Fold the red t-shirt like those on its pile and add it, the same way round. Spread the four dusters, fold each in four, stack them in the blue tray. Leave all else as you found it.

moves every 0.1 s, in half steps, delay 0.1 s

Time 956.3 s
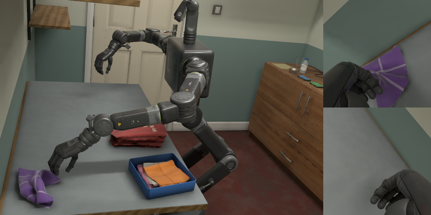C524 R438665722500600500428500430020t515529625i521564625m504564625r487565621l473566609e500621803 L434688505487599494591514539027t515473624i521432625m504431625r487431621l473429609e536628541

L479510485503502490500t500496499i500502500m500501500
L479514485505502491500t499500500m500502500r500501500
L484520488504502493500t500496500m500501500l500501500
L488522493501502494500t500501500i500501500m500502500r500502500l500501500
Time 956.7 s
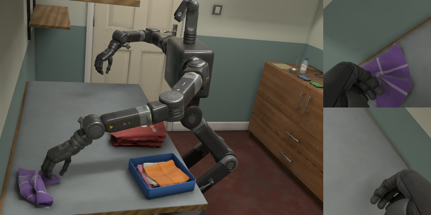C524 R438665722500600500428500430020t515529625i521564625m504564625r487565621l473566609e500621803 L431691503492600498592508538024t515472624i521433625m504433625r487432621l473430609e528630544

L495520497500502496500t501497500i500502500l500501500
L498518499t500502500i500501500
hold
hold
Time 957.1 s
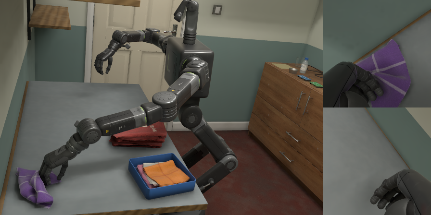C524 R438665722500600500428500430020t515529624i521564625m504564625r487565621l473566609e500621803 L429695502495600499593505537021t515471624i521435625m504434625r487434621l472431609e521633547

L502498501
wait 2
L502500501
L502502501t500502501
L502504501
hold
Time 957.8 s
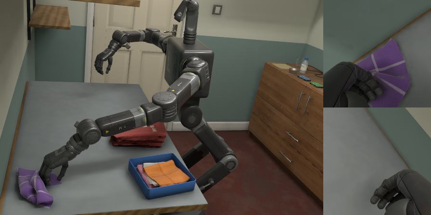C524 R438665722500600500428500430020t515529624i521564625m504564625r487565621l473566609e500621803 L429695502495600498593505537022t515471624i521435625m504434625r487434621l472431609e521633547

L502506501
hold
Lt501503501
hold
Lt501504501
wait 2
Lt501499500i500501500r500505500l500505500
Lt501493498i500503499m500502499r500506500l500506500
Lt501488497i500506499m500503499
